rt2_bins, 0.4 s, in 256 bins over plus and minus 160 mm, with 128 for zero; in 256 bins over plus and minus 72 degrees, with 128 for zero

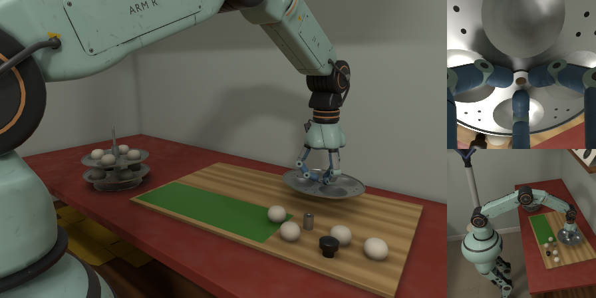R 647 -65 75, 3 -1 -100, 38 -92 2, 17, tips 0 -17 133, 14 8 134, -15 8 134. Base. Camera -78 -383 362, 72 64 -26, 66 -75 -1

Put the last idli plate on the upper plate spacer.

0 97 194 152 128 128 136 250 128 128 128 128 128 128 128 128 128 128 128 128
